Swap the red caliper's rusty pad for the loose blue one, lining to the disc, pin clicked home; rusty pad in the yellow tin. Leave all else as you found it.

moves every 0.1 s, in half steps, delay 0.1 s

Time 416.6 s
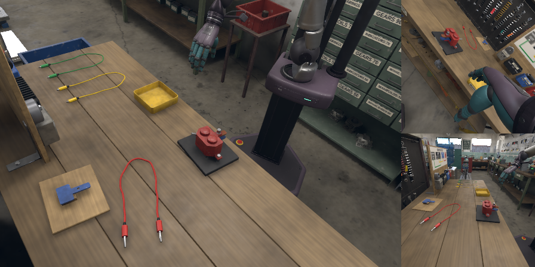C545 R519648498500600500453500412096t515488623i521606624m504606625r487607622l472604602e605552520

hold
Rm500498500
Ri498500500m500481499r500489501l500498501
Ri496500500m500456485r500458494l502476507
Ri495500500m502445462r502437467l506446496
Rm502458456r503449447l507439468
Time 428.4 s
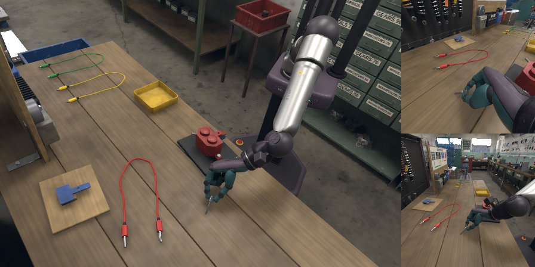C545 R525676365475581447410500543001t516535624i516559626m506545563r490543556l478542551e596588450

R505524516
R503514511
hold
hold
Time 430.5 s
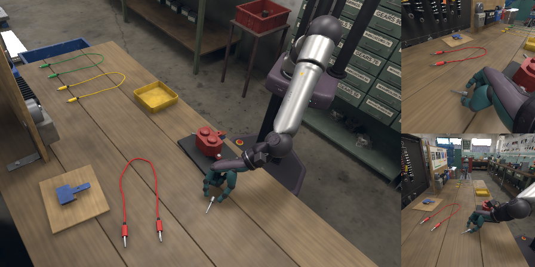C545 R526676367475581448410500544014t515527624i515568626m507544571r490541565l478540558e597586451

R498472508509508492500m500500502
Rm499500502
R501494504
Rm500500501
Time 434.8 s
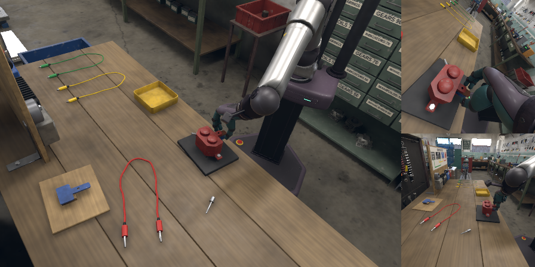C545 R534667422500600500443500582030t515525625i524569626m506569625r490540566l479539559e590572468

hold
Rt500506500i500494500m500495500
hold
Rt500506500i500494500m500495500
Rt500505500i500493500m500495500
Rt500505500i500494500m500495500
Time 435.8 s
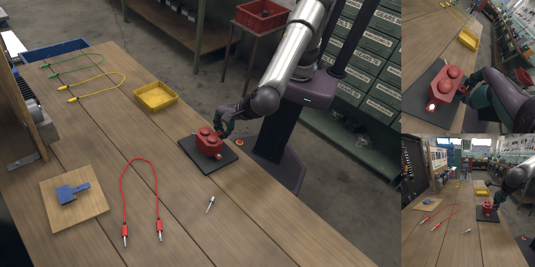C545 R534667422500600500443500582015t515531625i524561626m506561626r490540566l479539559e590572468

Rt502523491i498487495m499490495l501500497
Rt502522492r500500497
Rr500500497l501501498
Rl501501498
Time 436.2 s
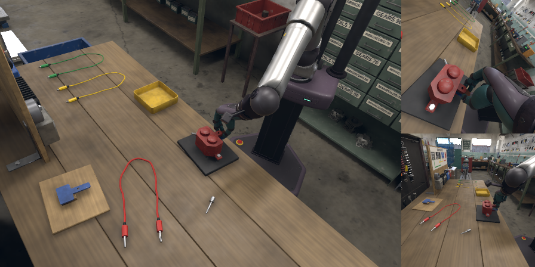C545 R534667422500600500443500582013t515533624i524560626m506561625r490540563l479540556e590572468

Rr500500497l500500498
Rl500500498
hold
R503498505r500501497l500501498
R519498514
R537498528
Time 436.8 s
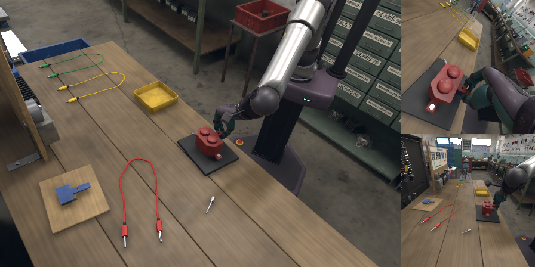C545 R534667422500600500443500582013t515533624i524560626m506561625r490541558l478541553e590572469

R553498537r500501499l500501499
R560498544
R560500544
R558498543r500501499
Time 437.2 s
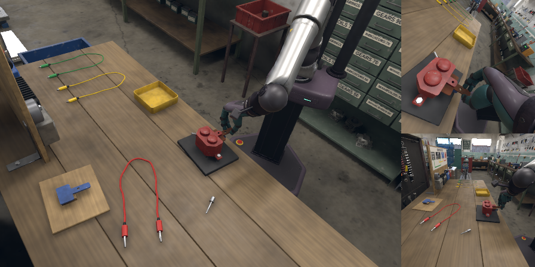C545 R543667428500600500443500582013t515533624i524560626m506561625r490542557l478542551e596567474

R558498543
R556498542
R550494547
R537488549
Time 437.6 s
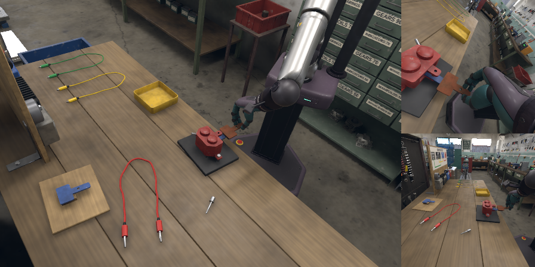C545 R551667434500600500443500582013t515533624i524560626m506561625r490542556l478542551e599563478

R492474554501498498500
R443464556
R401466562500498500500e481488536
R383478567500496500500
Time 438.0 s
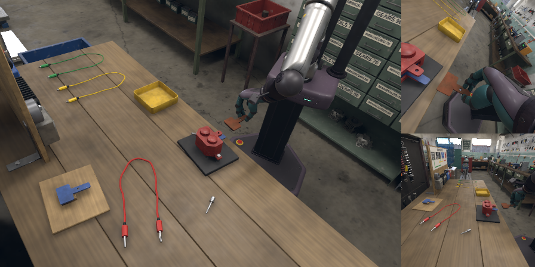C545 R550663444500600500442500582012t515533624i524560626m506561625r490542556l478542551e601559486

R376490571
R373494572500496500500
R373498572500496500500
R373498572499494502500
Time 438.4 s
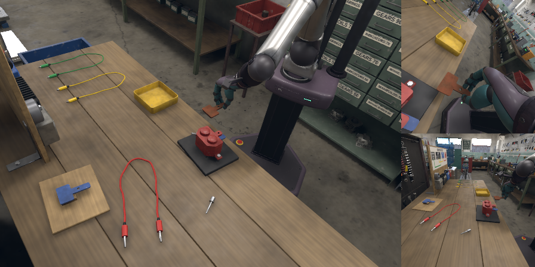C545 R532661453501600500441501581012t515533624i524560626m506561625r490542556l478542551e597559488

R374498570
R376498571499496502500e446518506
R376498571501496502500e439522506
R373498572499496502500
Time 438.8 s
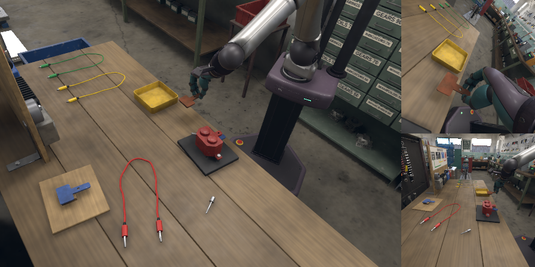C545 R508661467501600500438501579012t515533624i524560626m506561625r490542556l478542551e587562489

R373500572499496502500
R378502569499496502500
R396508558
R419512546
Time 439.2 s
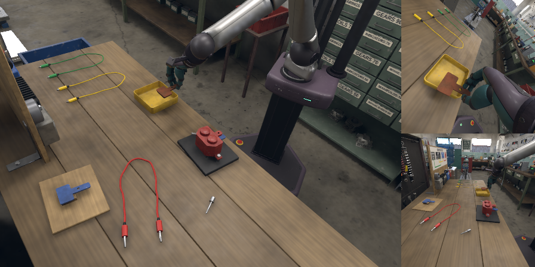C545 R489661477501600500437500578012t515533624i524560626m506561625r490542556l478542551e578566490

R451510529499498502500
hold
hold
Rt503522492i497487496m500491497r499501500
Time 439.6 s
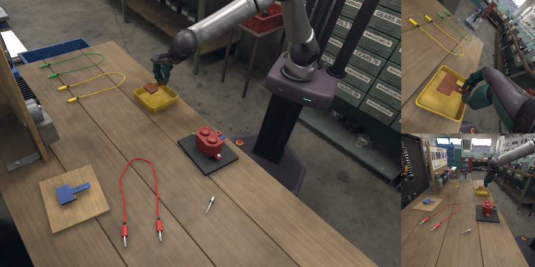C545 R478663483501600500436500577012t515533624i524560626m506561625r490542556l478542551e571570491

hold
hold
hold
hold
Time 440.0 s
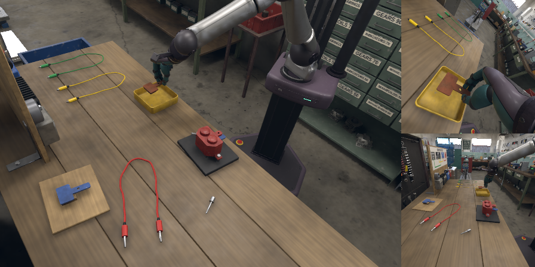C545 R478663483500600500436500577013t515533624i523560626m506561625r489543556l478542551e571570491

R502498499
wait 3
R502524501
R500550500
R500570500e473526485
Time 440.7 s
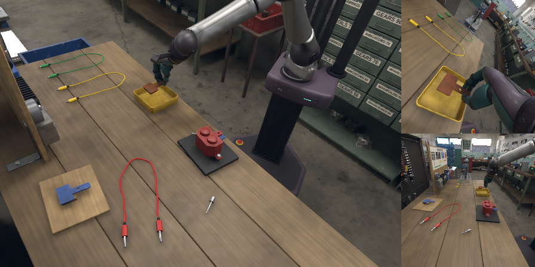C545 R478665483500600500436500577013t515533624i523560626m506561625r489543556l478542551e570571490

R500572500e473528487
R502560501
R501544502
R502524501
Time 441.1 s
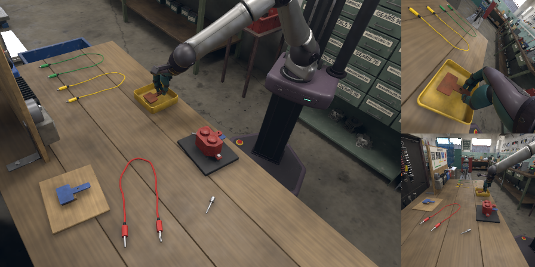C545 R478676482500600500436500577013t515533624i523560626m506561625r489543556l478542551e567575488

R502510501
hold
hold
hold
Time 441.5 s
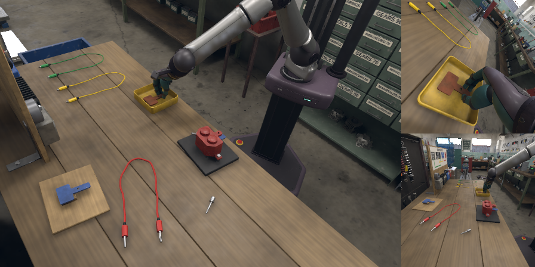C545 R478679482500600500436500577013t515533624i523560626m506561625r489543556l478542551e566576487

Rt501511497i499493498m500496498
Rt499500500i500499500m500499500
Rt500498500i500502500m500502500
Rt500496500i500504500m500504500
Rt500491499i500512499m500510499r500499502l500499501
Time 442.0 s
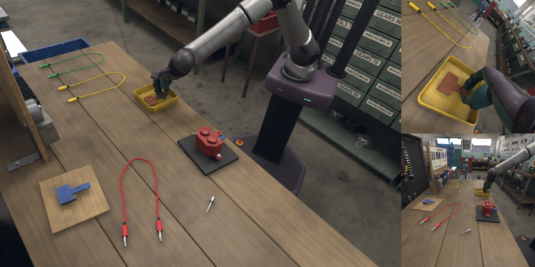C545 R478679482500600500436500577016t515531625i523561626m506562625r489543556l478542551e566576487

Rt500492500i500510499m500508500r500500504l501498505
Rt500495500i500506499r500499504l500499503
Ri501500500l501498504
R501484502i500499500r501497504l501498503
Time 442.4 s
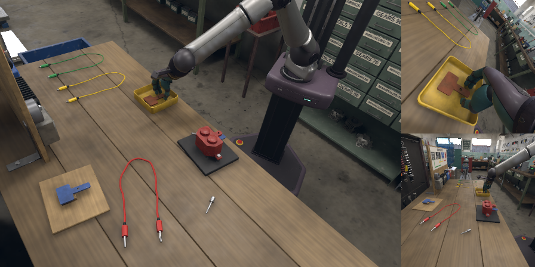C545 R478679482500600500436500577033t515523624i523572625m507570625r490542560l478540555e566576487

R501460502i500499500
R501430496r500499504l500500502
R501408484r500500502
R498412458499500502500r500500502l500500501
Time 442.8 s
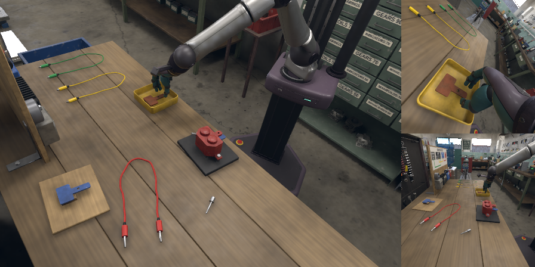C545 R478674482500600500436500577033t515523624i524571625m507571625r490540564l479538558e568574488

R494432423496500505500r500500501l500500501
R493462393496500507500
R492482376494500506500e488530457
R492494370494500506500e482540450
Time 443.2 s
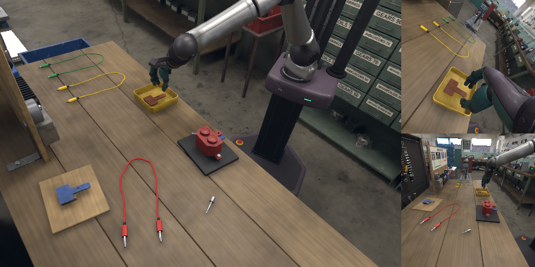C545 R476662471498600499436500577033t515523624i524571625m507571625r490540566l478539559e571572486

R490496369494500506500e480546448
R491498367493500508500e480552442
R491500367493500508500
R492502368493500508500
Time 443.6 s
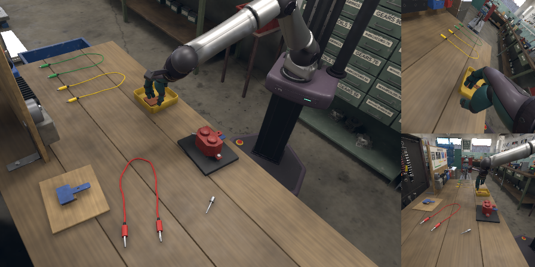C545 R474661449494600495436500577033t515523624i524571625m507571625r490540566l478539559e568580477

R492506370493500508500
R492512383494502506500
R494520404494502505500
R495520434
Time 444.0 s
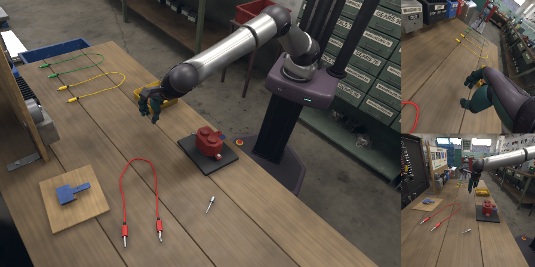C545 R472662424489599492436500577033t515523624i524571625m507571625r490540566l478539559e564596464

R498512466497500503500
hold
hold
hold
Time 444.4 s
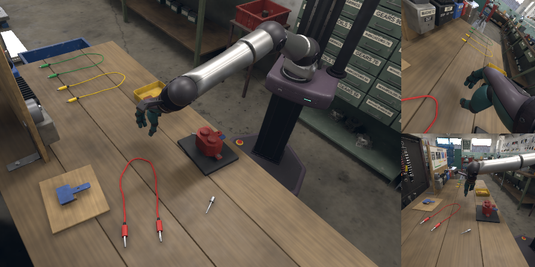C545 R472665418488599491437500577033t515523624i524571625m507571625r490540566l478539559e563600462

hold
hold
hold
R499498502
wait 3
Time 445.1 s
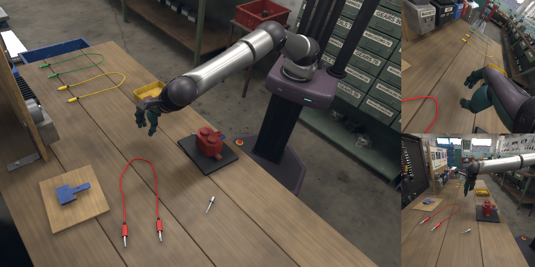C545 R471665418488599490437500577033t515523624i524571625m507571625r490540566l478539559e563600462

hold
B507499500
B518498500
B531496501
B542495501
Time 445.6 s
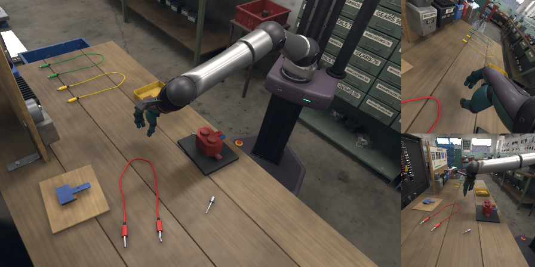C545 R469664414488599490437500577033t515523624i524571625m507571625r490540566l478539559e559601456

B550493501
B556493501
B559492501
B560492501
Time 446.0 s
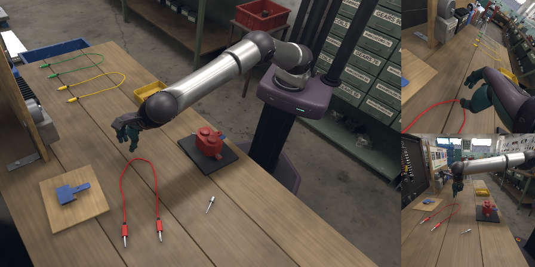C545 R458665397488599490436500577033t515523624i524571625m507571625r490540566l478539559e549601441

B557493501
B551494501
B542495501
B532496501
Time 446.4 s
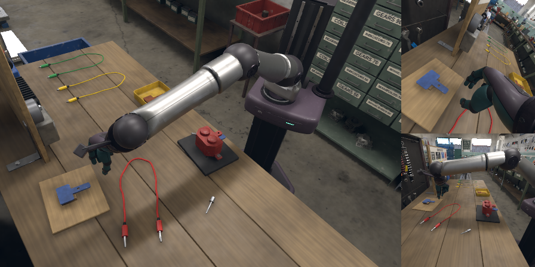C545 R442665374488599490436500577033t515523624i524571625m507571625r490540566l478539559e533600417

B520497500
B508499500
hold
hold
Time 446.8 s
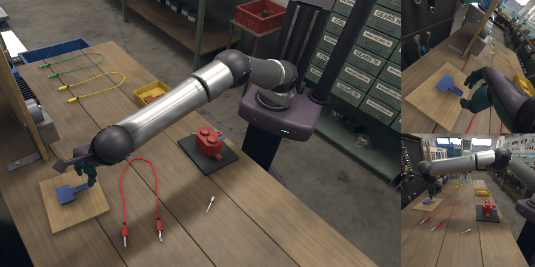C545 R438665368488599490436500577033t515523624i524571625m507571625r490540566l478539559e530600413

hold
hold
hold
hold
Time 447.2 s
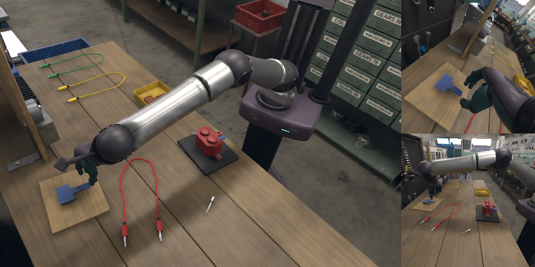C545 R438665368488599490436500577033t515523624i524571625m507571625r490540566l478539559e530600413

hold
R491514501t500503500i500499500m500499500
R481530500t501508499i500497500m500496499r500501498l501501499
R479544500t500503500i500499500m500498500r500501500l501500500
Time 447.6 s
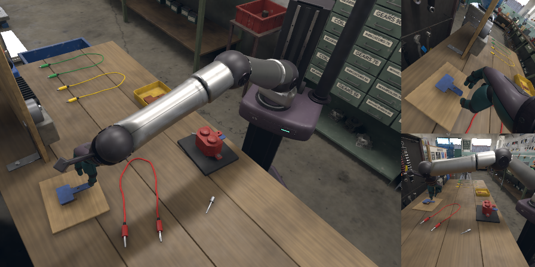C545 R437667368488599490436500577029t515526624i523570625m506569625r490540565l478539559e529603412

R482544499t500507498i500496499m500496499r500500499l501500499
R490542499t500497500i501500500m500501500r500500501l500500501
R496538501500502500500i500501500
R499526502t500495501m500502501
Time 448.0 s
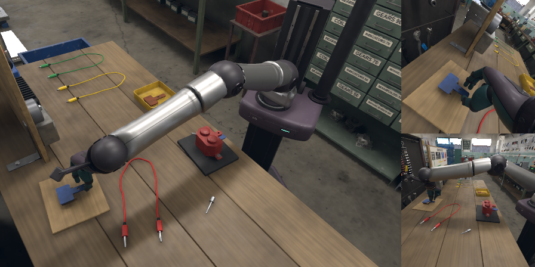C545 R435673368488599490436500577024t515528623i524568625m506568625r490540565l479539559e527608411

hold
hold
hold
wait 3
R504498501
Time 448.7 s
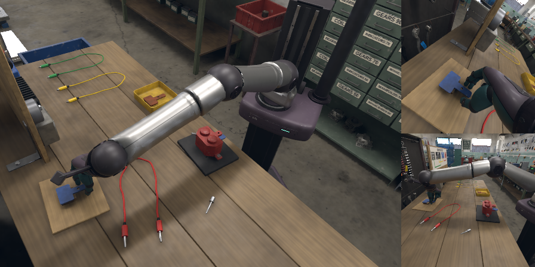C545 R434676368488599491437500577029t515525624i524569625m507569625r490541566l479539559e526610411

hold
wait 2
Rt500505500i500496500m500495500
hold
Ri500496500m500494500
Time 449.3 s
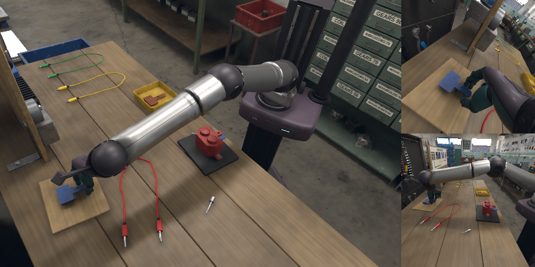C545 R435676368488599491437500577028t515526624i524569625m507568626r490541566l479539559e526609411

Rt500504500i500496500m500494500
Ri500496500m500494500
Rt500503500i500496500m500494500
Rt500501500i500499500m500499499
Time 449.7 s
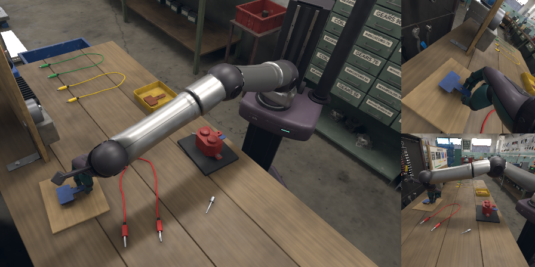C545 R435676368488599491437500577016t515530624i524563625m507560626r490541566l479539559e526609411

Rt501509498i499497499m499496498r500500499l500500499
Rt501518494i499493498m499493496r500500497l500500497
Rt502522492i499491497m499490495l501500497
Ri499490497r500500497
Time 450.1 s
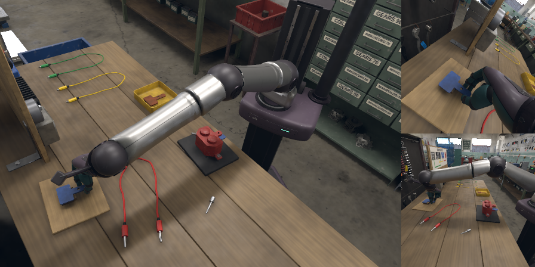C545 R435676368488599491437500577014t516532624i523562625m506560625r490541565l479539558e526609411

Ri498489496m500488495r500500497l501501498
Rt501520493l501500498
Rr500500497l500500498
Ri499490497r500500497l500500498
hold
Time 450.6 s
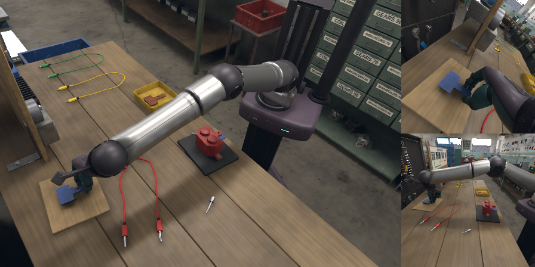C545 R435676368488599491437500578013t516533624i523562625m507559626r490540560l479540554e526609411

Rr500501497l500501498
R503488503
R505468504
R515448511r499501499l500501499
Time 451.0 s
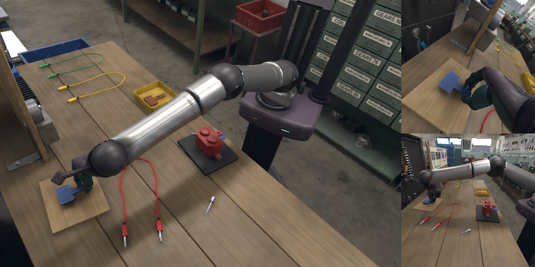C545 R435674368488599491437500577012t516533624i524562625m507559626r491541557l479541552e526608411

R535436521
R549436532t502516494i499491497m499493497r499501499
R555440534t501509497i499495499r500501499
R544456528t499493504i501502502m500500503r500498510l501498508
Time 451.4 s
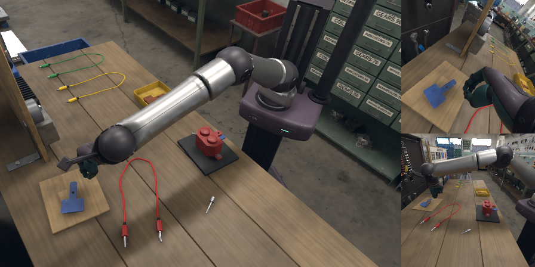C545 R440665371488599490437500577000t516546620i523555623m506552623r490542556l478541551e531598413

R526474516t499494504i501501502
Rt499497503i501499502m500499502
Rt500502501i500497500
Ri500495500
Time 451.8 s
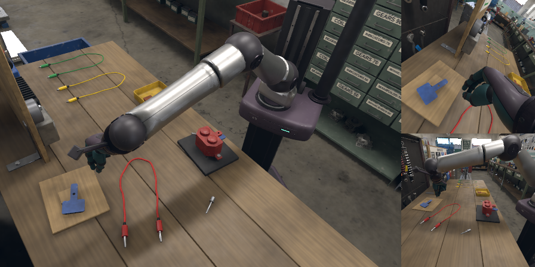C545 R444661374488599490437500577000t515540624i524555626m506551626r490540566l479539559e535590416

Rt500506498i499497499m500496498
R499500498502494501500t500499499i500503500m500502499
R495502490504484499500t500482501i502516501m501519501
R489504482507472498500t500468501i501529501m501530501
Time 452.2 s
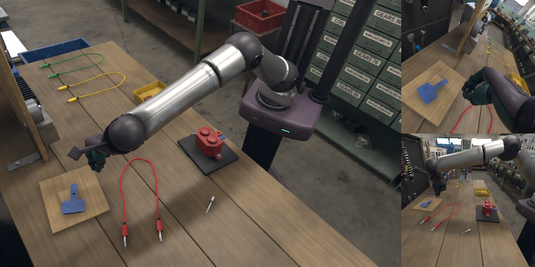C545 R444661373488599491434499575003t515539624i524557626m506556625r490540566l479539559e535590416

R484506476509462497500t500466500i500526500m500531500
R483508474511456497500i499520499m499521499
R484508472511454497500i499511499m499511499
R484508470511454497500
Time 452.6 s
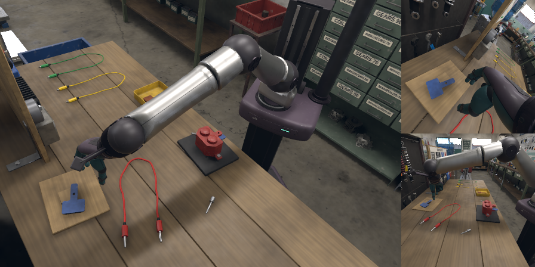C545 R441663369492600495418496558066t515506624i524586626m506587626r490540566l479539559e534591416

R482506469511454497500
R482506471511454497500
R482508471511454497500
R482508471511456497500
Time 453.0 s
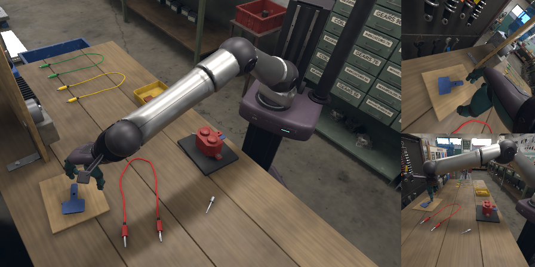C545 R439664364495600500407495536069t515504624i524588625m506589625r490540566l479539559e532593416

R482508469511456497500
R484508470511454497500
R482510469511454497500
R482510469511454497500
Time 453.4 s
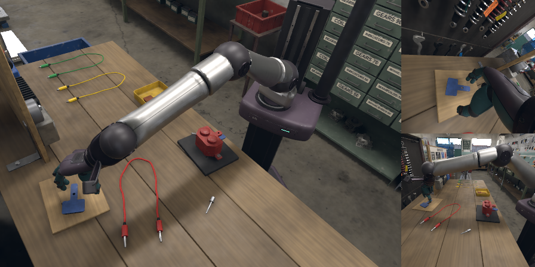C545 R436666359496600506401496510069t515504624i524588625m506589625r490540566l479539559e529597416

R484514470511454497500
R485516473509460499500
R486518477509466499500
R490514484504478499500
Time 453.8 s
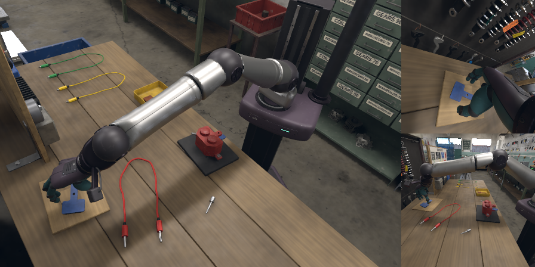C545 R432669353495599512402498482069t515504624i524588625m506589625r490540566l479539559e524603417

hold
R501502498500496500500
R502500501500498500500
hold
